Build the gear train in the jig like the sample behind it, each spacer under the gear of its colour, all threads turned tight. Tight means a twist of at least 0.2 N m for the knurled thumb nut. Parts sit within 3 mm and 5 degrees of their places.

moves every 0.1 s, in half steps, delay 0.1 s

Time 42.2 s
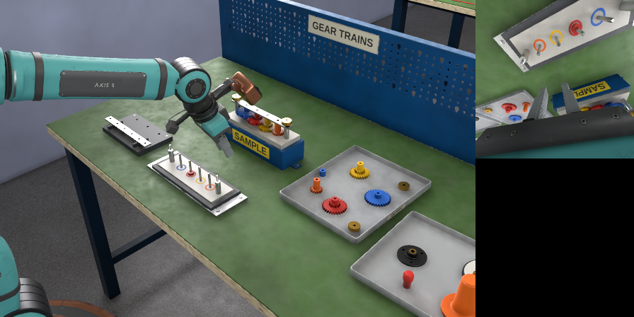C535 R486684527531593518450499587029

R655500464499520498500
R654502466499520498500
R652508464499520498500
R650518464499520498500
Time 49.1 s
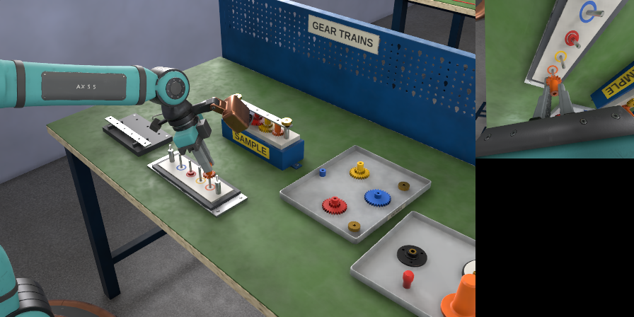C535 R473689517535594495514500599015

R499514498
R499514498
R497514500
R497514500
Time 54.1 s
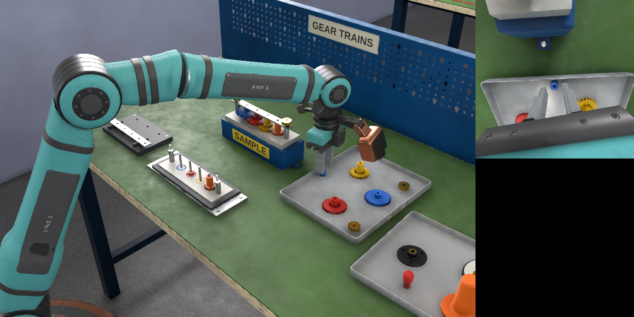C535 R545703531500600500563500578029

R499512498
hold
hold
hold
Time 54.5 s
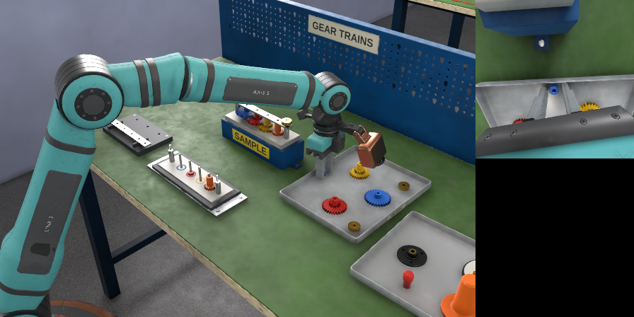C535 R545707531500600500563500578029

R497498500500500500471
hold
hold
hold
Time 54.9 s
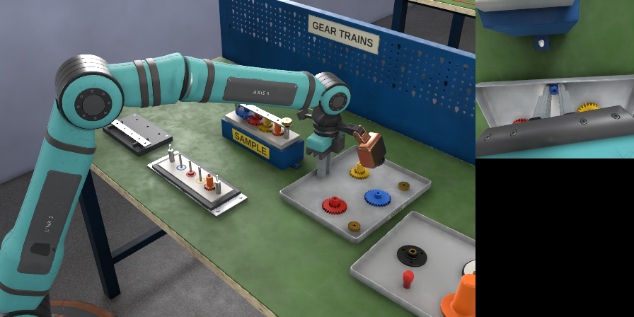C535 R545707531500600500563500578015

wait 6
R497474500
R494446499502498499500
R486412502502492499500
R473388502502484499500
R451384504500472500500
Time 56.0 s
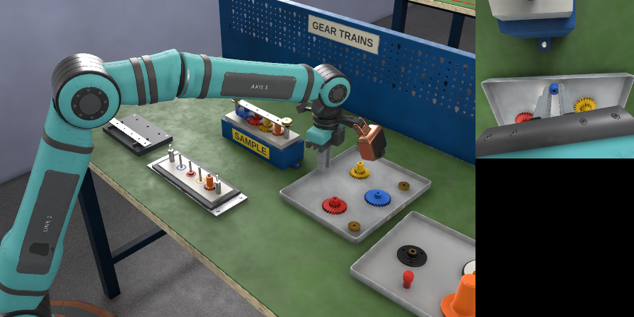C535 R545700531500600500561500579015

R427392506500460500500
R398414509500448500500
R375434513500440500500
R358456514500436500500
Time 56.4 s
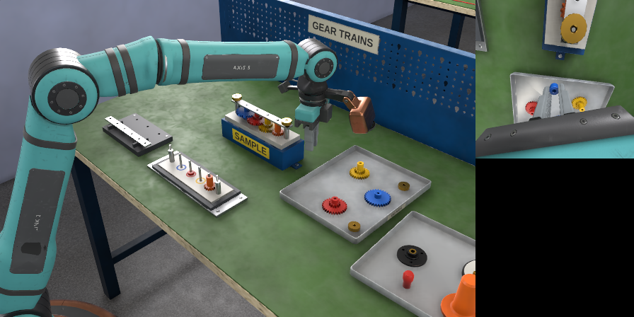C535 R534685532500600500544500590015

R351472515500434500500
R345486514500434500500
R344492516500432500500
R344496516500432500500
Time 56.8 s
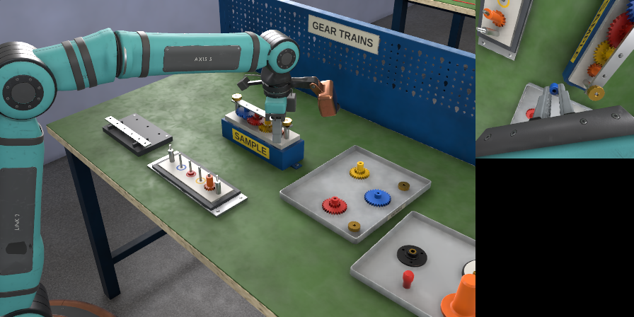C535 R513681535500600500512500599015

R343496514500432500500
R343498514500434503500
R341498515500434503500
R344502516501434502500
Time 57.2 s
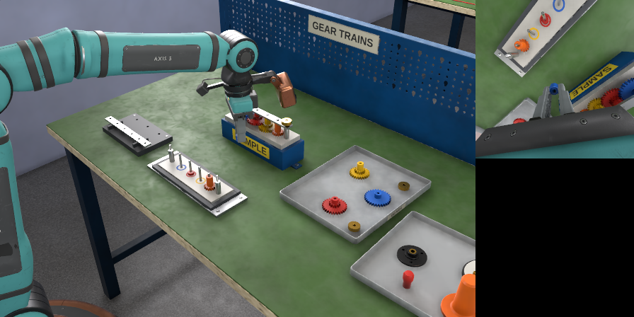C535 R490681537501600500477500597015

R344506516500434500500
R348512515500440500500
R358520514500448500500
R382530512501464502500
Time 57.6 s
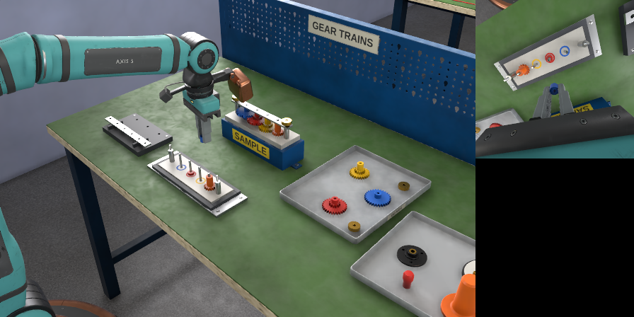C535 R467682539501600499446501584015

R411536509501478502500
R444538505
R470534502
R486526499500498500500
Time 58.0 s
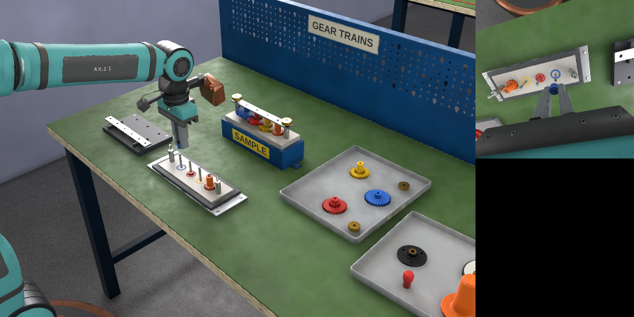C535 R453687541500600500435500576015

R494516499
hold
hold
hold
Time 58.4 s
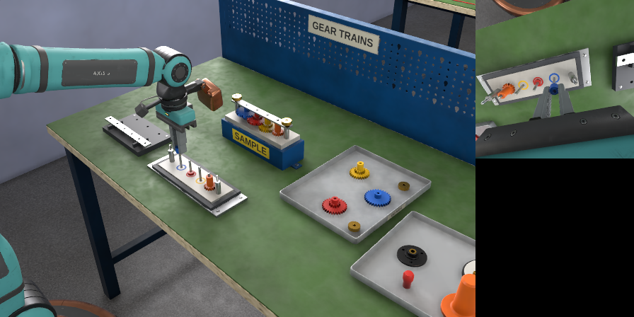C535 R452690541500600500435500576015

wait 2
R499500498
R499504498
R499508498
R499512498
R499512498
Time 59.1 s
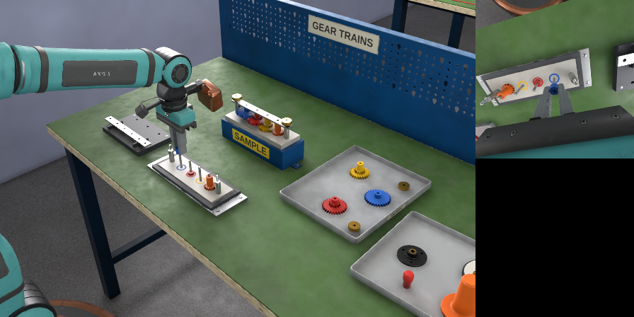C535 R453691541500600500435501576015

R499514498
R497516500
R497516500
R499514498
